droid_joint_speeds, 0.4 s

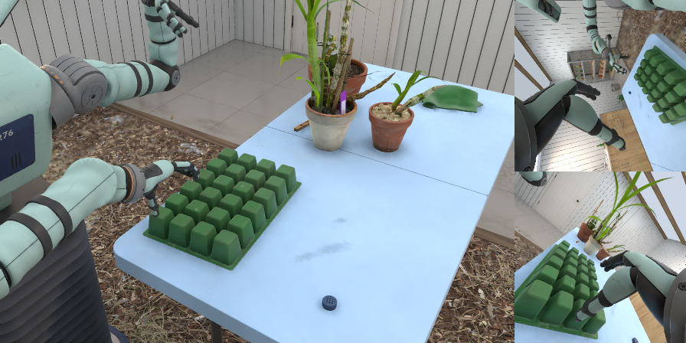R joints 100 34 -73 114 -138 39 -147, 422 180 132, 3 44 -90, 20 88 44, 81, tips 13 -10 103, 18 89 104, 3 90 105. L joints 3 67 105 120 -111 143 75, 249 454 341, 72 18 -67, -35 93 -14, 81, tips 13 10 103, 18 -89 104, 3 -90 105. Torso joints 104. Camera 955 -357 683, -45 70 -56, 84 54 0

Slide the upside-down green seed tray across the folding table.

[0.09, -0.16, -0.18, -0.10, -0.08, 0.14, -0.06, 0.00, 0.000, 0.000, 0.000, 0.000, 0.000, 0.000, 0.000, 0.000, 0.000, -0.26, 0.05, -0.03, 0.09, -0.24, -0.05, -0.04, 0.00, 0.000, 0.000, 0.000, 0.000, 0.000, 0.000, 0.000, 0.000, 0.000, 0.000]
